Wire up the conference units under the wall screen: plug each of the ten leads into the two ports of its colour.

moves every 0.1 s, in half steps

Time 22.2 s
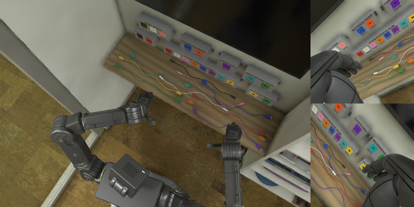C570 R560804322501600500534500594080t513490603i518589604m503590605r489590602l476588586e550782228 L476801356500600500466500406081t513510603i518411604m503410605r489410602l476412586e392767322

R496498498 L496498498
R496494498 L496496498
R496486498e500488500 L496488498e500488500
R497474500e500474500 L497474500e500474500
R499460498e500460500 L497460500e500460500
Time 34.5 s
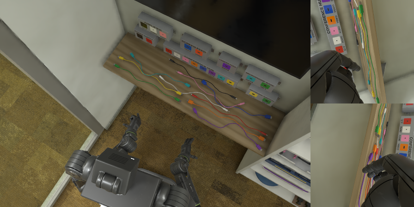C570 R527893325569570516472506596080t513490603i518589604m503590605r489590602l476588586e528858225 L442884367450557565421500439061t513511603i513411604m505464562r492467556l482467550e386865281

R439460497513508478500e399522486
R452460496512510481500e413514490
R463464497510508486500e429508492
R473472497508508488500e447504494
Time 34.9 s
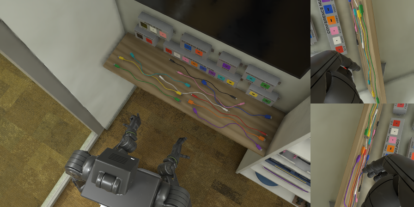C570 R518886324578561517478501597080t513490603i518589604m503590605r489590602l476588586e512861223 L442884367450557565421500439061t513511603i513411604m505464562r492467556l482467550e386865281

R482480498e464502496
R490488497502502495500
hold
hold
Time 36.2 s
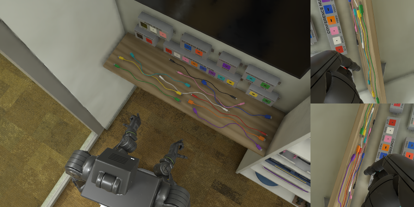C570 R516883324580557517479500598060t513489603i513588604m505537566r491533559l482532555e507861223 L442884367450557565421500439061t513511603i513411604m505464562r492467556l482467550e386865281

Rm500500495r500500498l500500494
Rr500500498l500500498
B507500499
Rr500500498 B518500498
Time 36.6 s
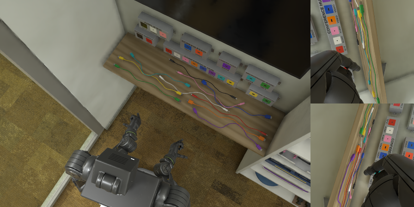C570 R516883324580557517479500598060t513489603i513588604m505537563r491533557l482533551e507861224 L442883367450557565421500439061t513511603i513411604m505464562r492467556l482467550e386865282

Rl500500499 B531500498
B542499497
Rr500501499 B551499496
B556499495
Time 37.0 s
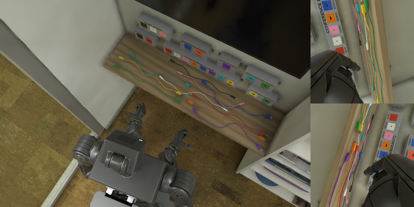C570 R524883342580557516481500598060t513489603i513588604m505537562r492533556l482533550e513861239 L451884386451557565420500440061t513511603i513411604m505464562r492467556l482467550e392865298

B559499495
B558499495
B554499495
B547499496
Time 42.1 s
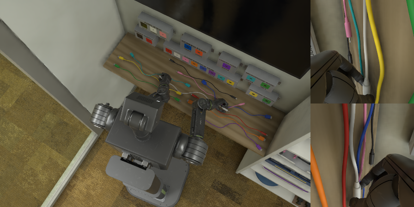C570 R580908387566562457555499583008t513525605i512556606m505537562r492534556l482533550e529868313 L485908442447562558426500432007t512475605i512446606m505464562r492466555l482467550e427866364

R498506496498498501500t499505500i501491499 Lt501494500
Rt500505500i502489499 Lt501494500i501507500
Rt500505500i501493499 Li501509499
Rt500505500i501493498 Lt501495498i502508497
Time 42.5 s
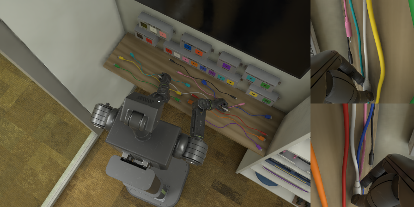C570 R580908387566562458555499584001t512531605i512554608m505537562r492534556l482533550e529868312 L485908442447562557427501432001t512470606i513449607m505464562r492466555l482467550e428866364

R498502494t500503499i502488497 L496502500t501489496i502513495m500500498r500500498l500500499
R498492490499500503500t501508497i503481495m500500499r500500499l500500499 L491492495t502484493i503519492m500500497l500500498
R495478483t502513494i504476492m500500497r500500497l501500498 L487478488498502501500r500500497
R488456464501494502500t502516494i504476492 L474454474500504500500t502484494m500500497l501500498
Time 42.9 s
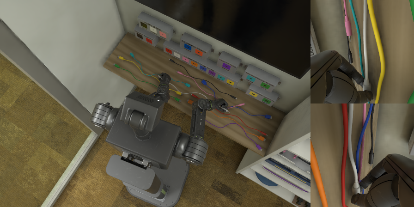C570 R580907386566562457554500584000t512531605i514549607m505537561r492534555l482533549e528868311 L484907442447562557427500432000t512469605i513450606m505464560r492466553l482467548e426866363

R476436445501488502500i503479492m500500497l501500498 L463434457499508498500t501488496i502513495r500500498l501500498
R461430421501480502500m500500497r500500498l501500498 L450428436497512499500t501490497i502512496m500500497r500500498
R449432402502474504500r500500498 L442432422497514497500t501488496i502513496r500500498l500500498
R441444392502470504500m500500497r500500498l500500498e499474354 L439444414497514497500t502486495i503514495m500500497r500500498l500500498e401488458
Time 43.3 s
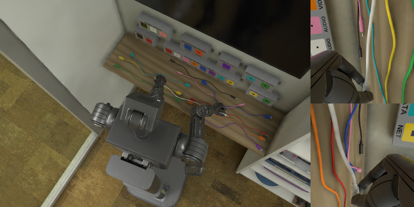C570 R574896374568564465546500589000t512530605i514548607m505537558r492534552l483533547e527868294 L477896432451564560423500437000t512470605i513450606m505463557r492466551l483467546e413866357

R440454395502468504500e506462355 L442456416497514497500t502484494i503516494r500500498
R448468415501474502500m500500498r500500498l500500498e504460382 L453468433497512499500t502483493i503517493m500500498r500500498l500499498
R463478440501482502500m500500498r500500498e490468418 L467480451498508501500t502483494m500500498r500499498
R478488468e484480455 L482490473498504501500t502484494m500499498
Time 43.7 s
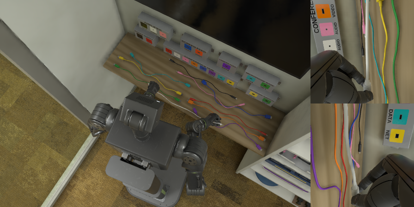C570 R565889359572565477530499595000t512530605i514548607m505537555r492533550l482533545e527862273 L468889420457566562418501443000t512469604i514451606m505463554r492466548l482466544e399863351

R492496486e488492481 Lt502486495i502515494l500499499
Rm500501498r500501498l500501499e495498493 Lt501491497i500510497r500499499
Lt501492498i500509497l500499500
Lm500500501r499499500l500500501
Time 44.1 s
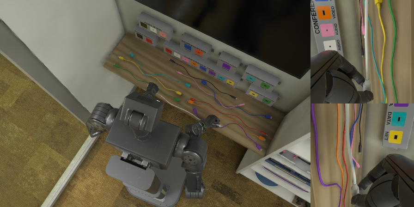C570 R564889358572566478529500596000t512530605i514548607m505538553r492534548l482533544e525860270 L467889418457566562418500443001t513469605i514450606m505462553r492465547l482465543e398863350

hold
Lr500500501
hold
R489498505500494500500 L494496502502504499500
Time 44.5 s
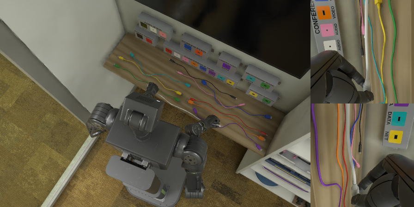C570 R564889358572566478529500596000t512530605i514548607m505538552r492534548l482534543e525860270 L468889418457566562418500443001t513470605i513450606m505462554r492465548l482465544e398863350

R471498514500488500500 L487490505503508501500
R443496530499478498500 L479482511503518501500
R416492547501468497500 L467474515504528500500
R393490561501458497500 L459468521504534500500
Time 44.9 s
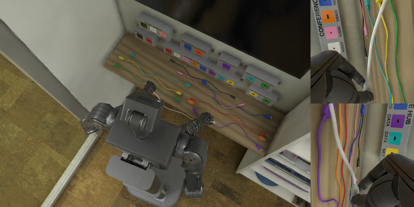C570 R554888364575565489515500599000t512530605i514548607m505538552r492534548l482534543e524861271 L464886421465564568411501454001t513470605i513450606m505462554r492465548l482465544e391860353

R383488567502454495500 L453464523505538502500
R380488570502452495500e511514537 L453462523507538501500
R381490570503452497500e523518547 L453462523507538501500
R383490567501452497500e521518552 L456460524507538501500
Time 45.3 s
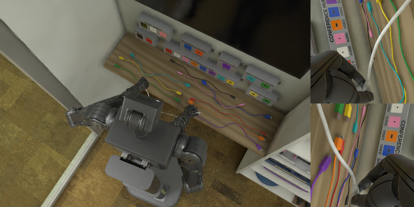C570 R533886377577562511487499599000t512530605i514548607m505538552r492534548l482534543e524863277 L456879425481561577403501475001t513470605i513450606m505462554r492465548l482465544e374846360

R384490566501452497500 L459460527505538502500
R383490567501452497500 L471452535503536503500
R383490569501450497500 L488442546503534501500
R383490569501450497500 L506432558500530500500t501490497m500500501
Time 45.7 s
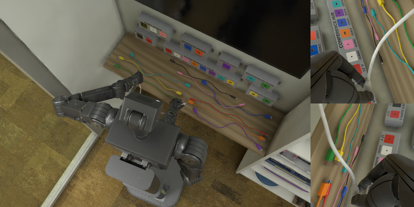C570 R513885390573560532460500592000t512530605i514548607m505538552r492534548l482534543e523866287 L452871432497559581400500497001t513470605i513450606m505462554r492465548l482465544e363829370

R385490568501452497500t502518493r500501499l500501499 L519424568498528501500
R401488575502454499500 L525420572498526501500
R425486587505458502500 L527418573498526501500
R458484603507464508500 L527418573497526499500t502488496i502511497m500500499
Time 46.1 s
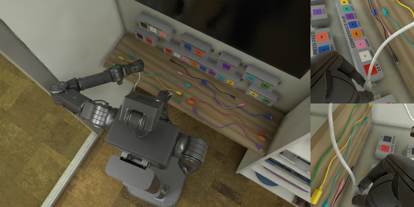C570 R496883404563559551438499578000t511530605i514548607m505538552r492535547l482535543e521868300 L457858445510560579401499513001t513470605i513450606m505462555r492465548l482465544e364816382

R487482617510470515500 L527416573497526499500t502486495i502512496r500499499
R509480628512476519500 L528418575497526499500t502485495i502514495l500500499
R517478633513478521500 L528422575498528501500t502484494i502516494m500500499
R524480633513476521500 L532436573497530499500t502483493i503517493
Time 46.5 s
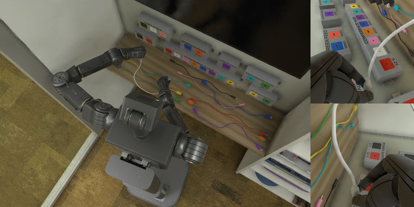C570 R495880424550561561429489569000t510530605i514548607m505538552r492535547l482535543e527867318 L461846457520562576403499526000t513469605i513450606m505462554r492464547l482465543e368810391

R530482626512476523500 L536454574497534499500
R537484617512474523500 L538472573496536500500t502483494
R544486607514474524500 L539482570497536499500l500499500
R545488590513480521500 L536490557497530499500
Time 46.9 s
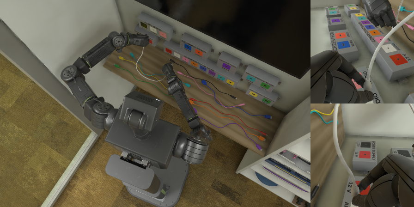C570 R500878448530561573421473555000t510530605i514548607m505538552r492535547l482535543e537860335 L468840472537564568412500547000t513469605i513451606m505462553r492464547l481465543e379813401

R539492564509486516500 L528494538500520500500
R528492536 L517496521500510500500
R512494514 Lt502488496i502512496
Lt501492497i501508497
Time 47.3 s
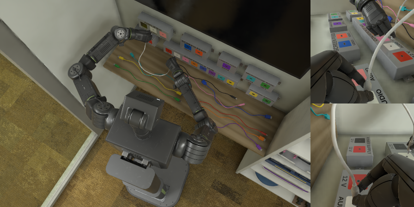C570 R504877455524561576420468551000t510530605i514548607m505538552r492535547l482535543e544855343 L471840476541564565415501553000t513470605i513451606m505462553r492464547l481465543e386815405

Lt501491497i501508498m500500501l501501501
Lr500500501
hold
hold
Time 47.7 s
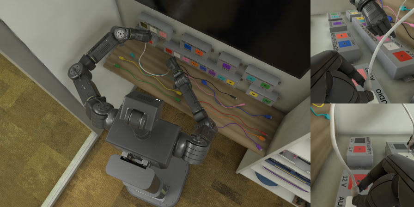C570 R504877455524561576420468551000t510530605i514548607m505538552r492535547l482535543e544854343 L471840476541564565415501553001t513470605i513450606m505462554r492464548l482466544e386815405

hold
R502496495t505518494r499501500 L502496495
hold
hold
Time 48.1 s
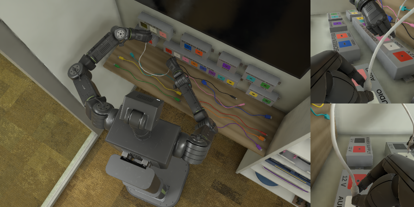C570 R504877455524560576420468551000t511530605i514548607m505538552r491536547l482535543e544854343 L471840476541564565415501553001t513470605i513450606m505462554r492464548l482466544e386815405

hold
hold
R507496506499502503500 L505496507495502504500
R510494515497502503500 L508494514490502508500
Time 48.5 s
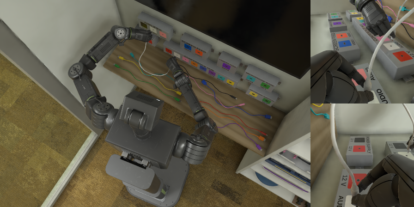C570 R505877455524561576420468551000t511530605i514548607m505538552r491536547l482535543e544854343 L471839477541565564415500553001t513470605i513450606m505462554r492464548l482466544e387815406

R510496515497502503500 L508494514
R508498510 L507496508
R503498503 L505498502
R503496501
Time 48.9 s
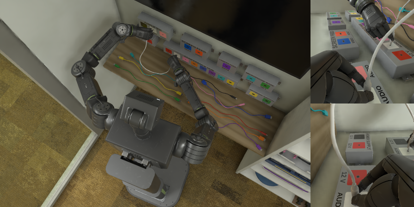C570 R506877458524562575421467552000t511530605i514548607m505538552r491536547l482535543e545853345 L472839479539568562416500554001t513470605i513450606m505462554r492464548l482466544e390814408

L502496499
R504498500 L503498503
R509500505 L507498506
R510500509 L509500507
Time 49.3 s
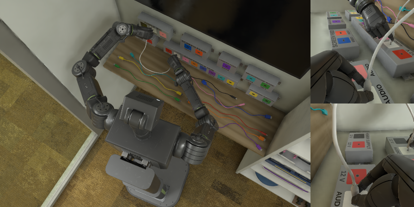C570 R507877458524562575421467552000t511530605i514548607m505538552r491536547l482535543e545852346 L473839479539568562416500554001t513470605i513450606m505462554r492464548l482466544e391814409

L509500505
R505498502 Li502511496m500500501
Lt500489497i502512496
Lt500487496i502513495m500500499r499500499
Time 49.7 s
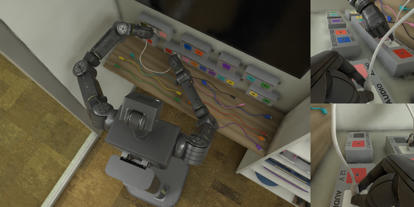C570 R507877459523562575421467552000t512530605i514548607m505538552r491536547l482535543e545851347 L473839480539568562416500554001t513470605i513450606m505463555r492464548l482466544e393814409

Lt500486495i502514495l500499499
Lt501484494i503516494
Lt501483493i503517493
R504500500t502522491i503477490 Lt501480492i504520492
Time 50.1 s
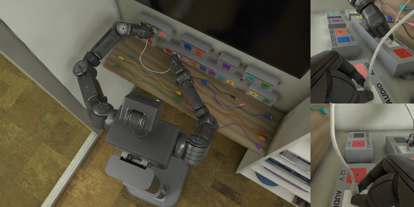C570 R507877459523562575421467552000t512530605i514548607m505538552r491536547l482535543e545851347 L473839480539568562416500554000t513469605i513451606m505462553r491464547l482465543e393814409

R507500506t504530485i506469483m500500501 L504498505t503471486i506529485
R508502510t504532483i506467481 L506500509t503469484i506531483
R512502513t505532483i506466480 L510500513i507531483
R515502516 L512502514
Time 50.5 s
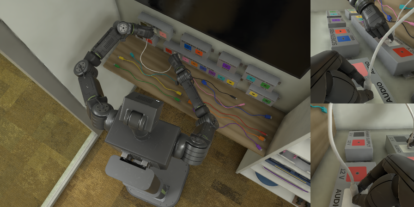C570 R508877460523562575421467552000t511532605i514547606m505538553r491536547l482535543e545850348 L474839481539568562416500554000t514468604i513451606m505463553r491464547l482465543e394814410

R518502518m500500499 L516502517
R519504520 L515504520
L515504520500498500500
R514506514500498500500 L513504516500496500500
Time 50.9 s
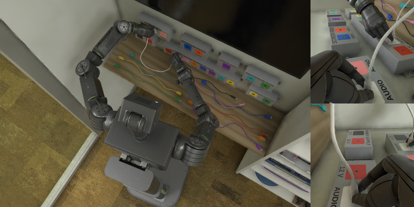C570 R508876461523562575421467552000t512532605i514547606m505538552r491536547l482535543e546849350 L474839482539568562416500554000t514468605i513451606m505463553r491464547l482465543e397815411

R509504507 L507502506
R506504504t503524489i505474487 L503502501t501477489i505525488
R505504502t501508497i502490497 L503502501500498500500t500492497i501509497
R505504502500498500500t500499500i500501500 L503500503500498500500t501500500i500499500
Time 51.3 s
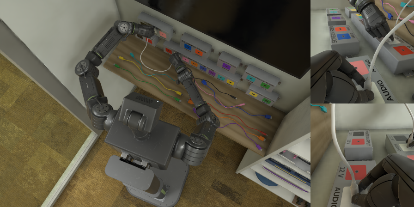C570 R508876461522562575420467551000t512531605i514548607m505538552r491536547l482535543e547849349 L475839482539568562415500553001t514470605i513451606m505463553r491464547l482465543e396815411

R505502502500500500500t500499500i500501500 L503500503t501501500
Rt499499500i499501500 L503500501500500500500t500501500i500498500
Rt499498500i499501500 Lt499502500i499498500
Rt499495500i499505499m500500501r500499501l500500501 Lt499505500i499495500m500500501r500501501l500501501
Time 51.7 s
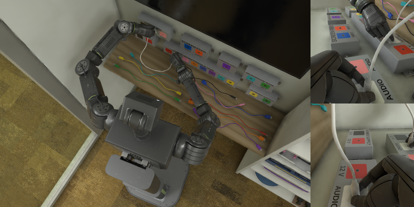C570 R509877462522562575420467551003t512529605i513551607m505538552r491536547l482535543e547849350 L475840483539568562415500552004t515472605i513448606m505463553r491464547l482465543e395815411

Rt500489499i499510497m500497503l501498502 Lt498509499i499492499m500501504r500501504l500500502
Rt500489500i499510497m500497505r500499505l500499504 Lt499507499i500495499r500501503l500501503
R500498496t500490499i499506498m500499504r500499504 Lt499504500m500502504r501502503l501503503
Rt500496500i500500501m500500505l500500502 Lm500500505r501502503l501502504
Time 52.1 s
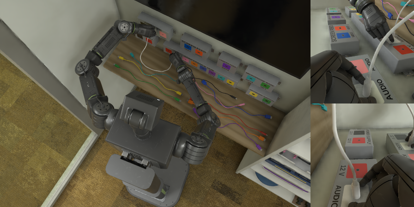C570 R509877462523562575420467551017t512518604i512560604m505536557r491534551l481534546e547849349 L475840483539568562415500552014t513480604i513442605m505464558r492466551l482467546e395815410

Rt500502500m500501505r500499503l501499504 Lt499500500
R498498496i500498501m500500502 L500498496m500499503r500500502l500500502
Ri500498500m500500502r500499502l501499502 Ll500500501
Rt500502500m500500502r500500502l500500501 Lm500500501r500500501l500500501
R500498496 Lm500500501r500500501l500500501
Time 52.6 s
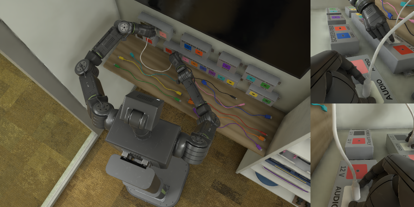C570 R509877462523562575420467551013t512521604i513558605m505536562r491533555l482532550e547849349 L474840483539568562415500552014t513479604i513442605m505464562r492467554l482467549e395815410

Rm500501501
Lr500499501
hold
R499496492t500499500i500501500 L499494492502500499500t500501500i500499500
R497490482498502501500 L493484483504498498500
R492482464500506500500 L475476471507496497500
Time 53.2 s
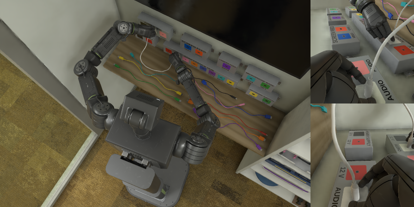C570 R508877461523562575420467551014t512521604i513559605m505536562r491533555l482532550e547850348 L474839482539568563415500552015t512480604i513441605m505464562r492466555l482467550e393814410

R490476444502510499500t500499500 L450472458511490495500
R487476421505514496500 L424478447516486491500
R490482401510518492500 L400484439521484489500
R494488388513522488500 L394502435523480488500
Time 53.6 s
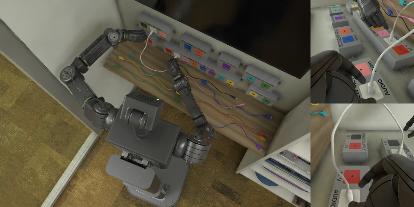C570 R506873447531559574424468557015t512520604i513559605m505537562r491533555l482532550e543858336 L460835473536558573410500544016t512480604i513441605m505464562r492466555l482467550e377812400

R498494382512526487500 L405526431522476491500
R501496392508524484500 L432544435515476494500
R504500414502518484500 L460550445509480496500
R504502436498512486500 L480548456504482498500
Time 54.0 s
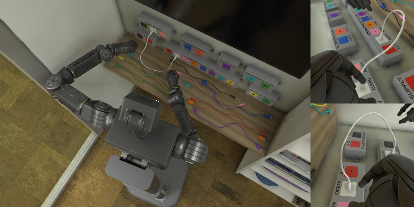C570 R507872429545553572429472565015t512520604i513559605m505537562r491533555l482532550e534866317 L448842463527550582405500531016t512480604i513441605m505464562r492466555l482467550e363805386

R503504449495508487500 L488544464503484501500
R499504451495506487500 L489544463503486501500
R498502447495506487500e501504465 L492544458502486499500
R498502442494506485500e513502469 L492546454502486499500
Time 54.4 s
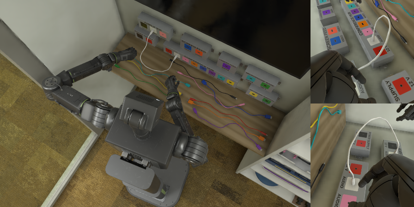C570 R507873421551552568430480568015t512520604i513559605m505537562r491533555l482532550e532868310 L445850457519549585403499523016t512480604i513441605m505464562r492466555l482467550e360803382

R500502442494506485500e517500472 L490546454504484498500e490544465
R503504443494506485500e506500467 L487546458504484498500
R502506436493508483500e495500457 L487556451504480498500
R503508417489512479500 L482572438504474500500
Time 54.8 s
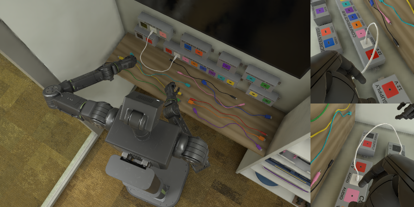C570 R507873410559549564431489572015t512520604i513559605m505537562r491533555l482532550e534868303 L444859450511548587401500513016t512480604i513441605m505464562r492466555l482467550e358812375

R513510404487518479500t500498500i500502500 L486582424504466500500t500502500i500498500
R534512404488526486500 L504576414500458500500e537642379
R555516413491532495500 L529560413496454500500e564642386
R573520425494538502500 L553546414493454499500
